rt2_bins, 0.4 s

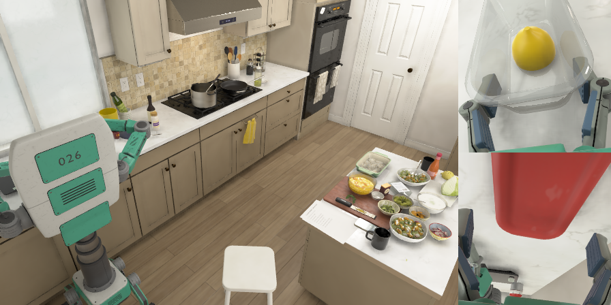R 476 -298 245, 0 39 -92, -100 0 1, 110. L 630 -115 209, 41 -81 -42, -89 -45 0, 78. Base. Camera -1477 385 1427, 58 -61 -54, -73 -68 0

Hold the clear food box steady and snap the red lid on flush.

0 128 116 96 128 128 128 56 128 128 128 128 128 128 95 128 128 128
